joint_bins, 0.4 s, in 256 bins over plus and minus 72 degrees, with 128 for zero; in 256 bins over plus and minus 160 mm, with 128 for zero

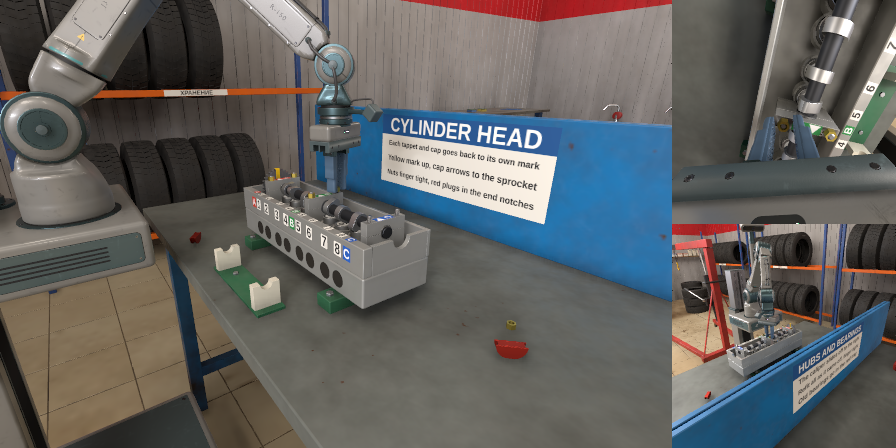R joints 8 32 -24 103 17 48 30, 511 -224 967, 0 0 -100, -94 -34 0, 21. Torso joints 544. Base. Camera 78 -841 1156, 54 77 -34, 82 -57 -1

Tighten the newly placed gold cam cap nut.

145 125 150 128 112 125 52 49 128 128 128 128
